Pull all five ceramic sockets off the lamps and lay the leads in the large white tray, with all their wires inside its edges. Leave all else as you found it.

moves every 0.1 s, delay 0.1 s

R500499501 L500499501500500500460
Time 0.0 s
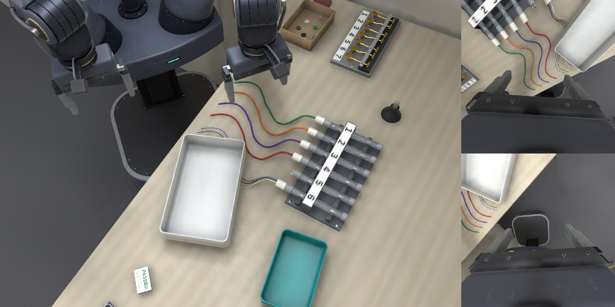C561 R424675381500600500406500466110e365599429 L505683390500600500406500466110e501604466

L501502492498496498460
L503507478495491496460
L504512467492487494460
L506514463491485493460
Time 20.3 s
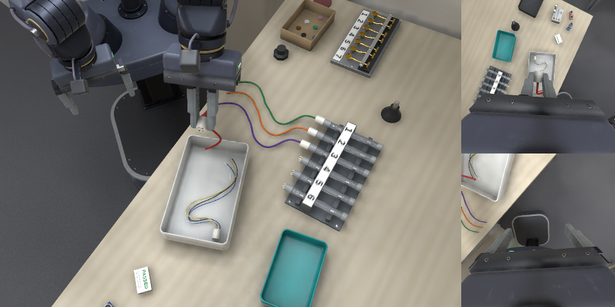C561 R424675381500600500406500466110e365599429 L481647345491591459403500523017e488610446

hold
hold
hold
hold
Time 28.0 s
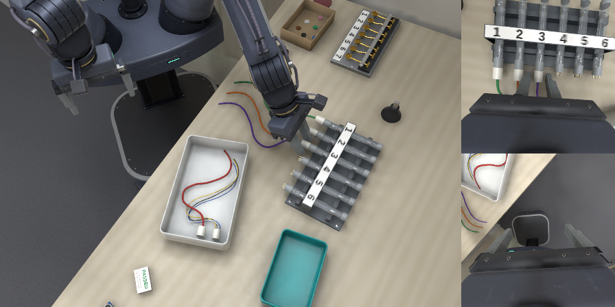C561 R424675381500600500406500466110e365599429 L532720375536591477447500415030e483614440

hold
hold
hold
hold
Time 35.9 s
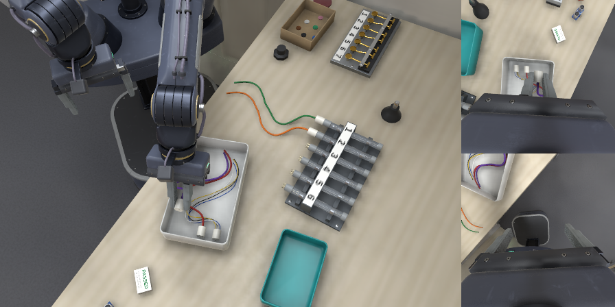C561 R424675381500600500406500466110e365599429 L463701330491591459402500522017e475624429

L495542494
L497534496
L499524499
L500514500500500500510
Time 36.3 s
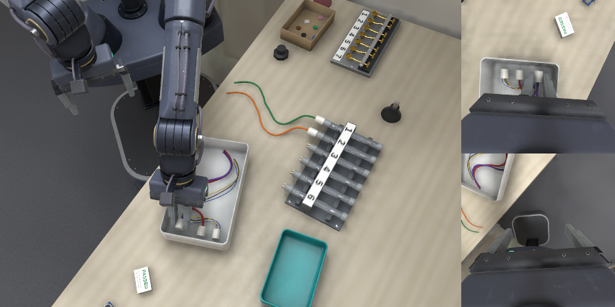C561 R424675381500600500406500466110e365599429 L461719327491591459402500522017e473634423

L500507501
hold
hold
hold
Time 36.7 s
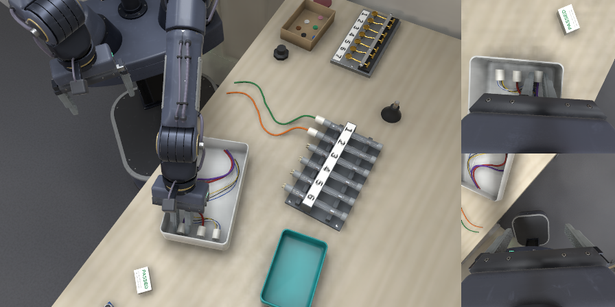C561 R424675381500600500406500466110e364599429 L461723327491591459402500522017e473636421

hold
hold
hold
hold
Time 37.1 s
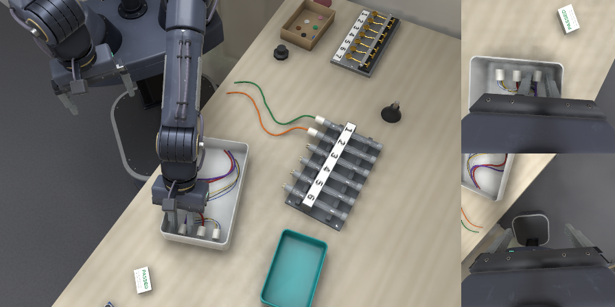C561 R424675381500600500406500466110e364599429 L461723327491591459402500522027e473636421

hold
hold
hold
L501485502500495500500
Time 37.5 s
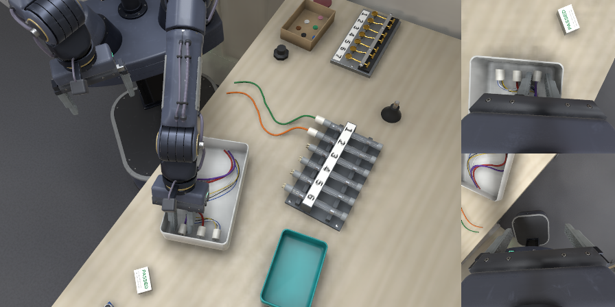C561 R424675381500600500406500466110e364599429 L461723327491591459402500522027e473636421

L503471505500490500503
L508459510499486500500e486473517
L517459517500483500500
L530468525500481500500
